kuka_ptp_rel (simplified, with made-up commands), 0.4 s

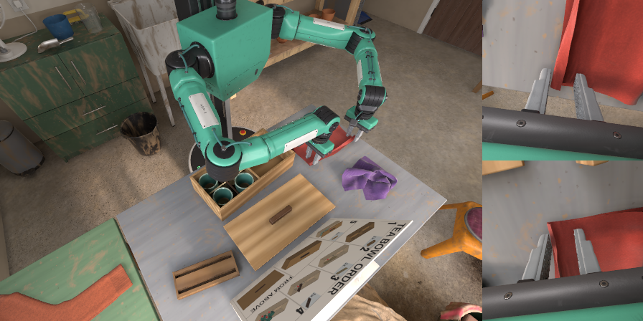R joints 83 26 -91 101 -97 87 -3, 555 -58 22, 0 0 -100, -98 20 0, 28. L joints 79 35 -85 95 80 -89 -40, 614 158 20, 1 0 -100, -99 16 -1, 28. Torso joints 500. Base. Camera 772 -667 800, -43 42 -80, 73 69 -3

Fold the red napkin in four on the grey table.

R: PTP_REL {A1 1.31, A2 0.13, A3 -1.57, A4 1.63, A5 -7.12, A6 -1.35, A7 2.18}
L: PTP_REL {A1 -0.37, A2 0.98, A3 0.45, A4 1.89, A5 -5.93, A6 5.02, A7 1.17}
